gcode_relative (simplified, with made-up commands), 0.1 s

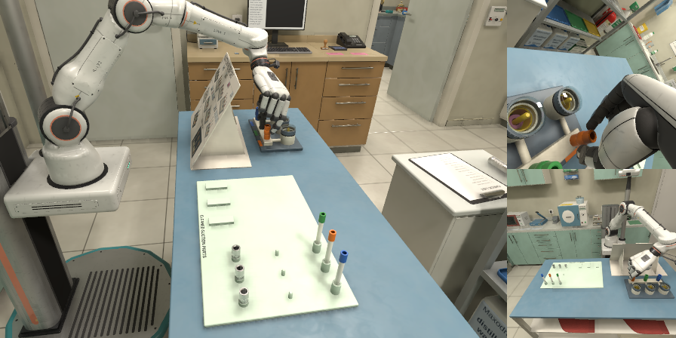R 672 88 78, -21 -17 -96, 51 -86 4, 15, tips 20 41 176, 22 92 178, 9 63 91, -14 60 81, -32 58 74. Base. Camera 440 -939 541, 15 84 -52, 99 -16 4

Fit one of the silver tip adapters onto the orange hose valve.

G91 G1 X0.0 Y0.0 Z0.0 A0.0 B0.0 C0.0 S16.9
M100 (middle) 0.0 0.6 -1.7
M100 (ring) 0.1 0.3 -1.7
